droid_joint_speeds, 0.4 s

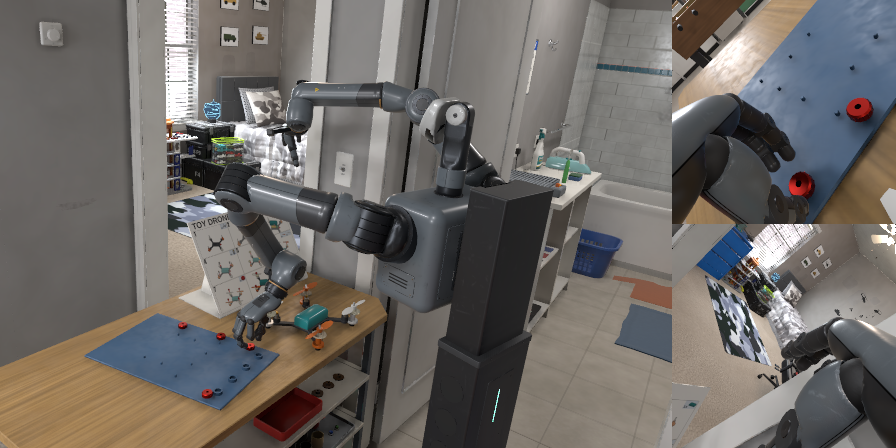R joints 142 21 -134 58 -75 70 -110, 685 -26 470, 24 -36 -90, 86 -36 37, 96, tips 17 -13 122, 29 106 123, 6 107 125, -18 107 121. L joints 92 61 -125 111 -108 78 -16, 403 291 41, 2 1 -100, 4 -100 -1, 34, tips 17 -22 123, 26 -72 124, 6 -72 124, -13 -40 67. Torso joints 635. Base. Camera -689 1024 828, 70 -64 -32, -65 -75 8

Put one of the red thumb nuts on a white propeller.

[0.00, 0.00, 0.00, 0.00, 0.00, 0.00, 0.00, 0.00, 0.000, 0.000, 0.000, 0.000, 0.000, 0.000, 0.000, 0.000, 0.000, 0.000, 0.000, 0.000, -0.09, -0.08, 0.01, -0.10, -0.03, -0.04, 0.02, 0.65, 0.000, 0.000, 0.000, 0.000, 0.000, 0.000, 0.000, 0.000, 0.000, 0.000, 0.000, 0.000, 0.000, 0.000, 0.000, 0.000]
